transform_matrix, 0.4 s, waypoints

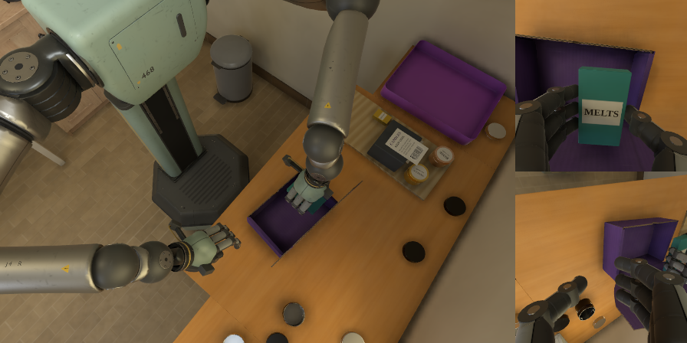R 489 -218 163, 22 49 -84, 0 87 50, 34, tips 0 -26 145, 23 25 147, 0 25 146, -23 25 147. L 561 39 139, 0 0 -100, 9 100 0, 50, tips 0 35 145, 23 -33 147, 0 -33 147, -23 -33 146. Base. Camera 618 -241 957, -24 28 -93, 76 66 0
right matrix: -0.976 0.004 0.219 0.489 0.113 0.865 0.488 -0.218 -0.187 0.501 -0.845 0.163; gripper: 0.034; thumb: 0.000 -0.026 0.145; index: 0.023 0.025 0.147; middle: 0.000 0.025 0.146; ring: -0.023 0.025 0.147
left matrix: -0.996 0.089 -0.003 0.561 0.089 0.996 0.001 0.039 0.003 0.001 -1.000 0.139; gripper: 0.050; thumb: 0.000 0.035 0.145; index: 0.023 -0.033 0.147; middle: 0.000 -0.033 0.147; ring: -0.023 -0.033 0.146
base: 0.000 0.000 0.000

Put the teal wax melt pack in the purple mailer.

right matrix: -0.976 0.004 0.218 0.489 0.113 0.865 0.489 -0.218 -0.186 0.502 -0.844 0.163; thumb: 0.000 -0.027 0.145; ring: -0.023 0.025 0.146
left matrix: -0.995 0.098 -0.003 0.566 0.098 0.995 -0.001 0.036 0.003 -0.001 -1.000 0.088; gripper: 0.036; thumb: 0.000 0.027 0.143; index: 0.023 -0.028 0.146; middle: 0.000 -0.028 0.146; ring: -0.023 -0.028 0.145
